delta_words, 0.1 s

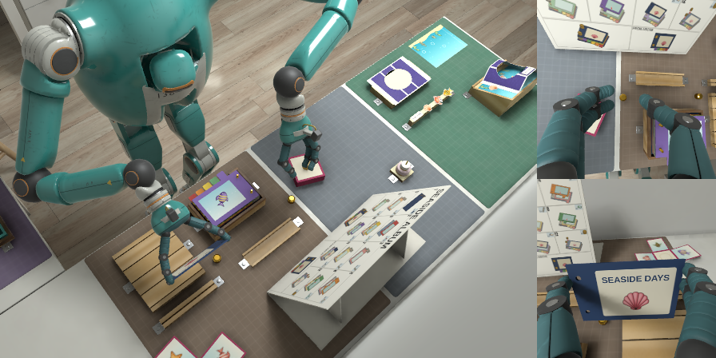R -96 1073 396, 59 42 -69, -76 0 -65, 126, tips 0 -83 141, 12 80 143, -12 80 143. L 148 1056 639, 20 87 -45, -77 -14 -62, 34, tips 0 26 145, 12 -25 146, -12 -25 146. Base. Camera 2016, 5 87 50, 100 -6 0

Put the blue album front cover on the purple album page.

R right 11 up 3 away 26 tipaway 7 tipleft 6t500517507i500487505m500487505 L right 0 open 1t500500500i500499500m500499500 B500500500
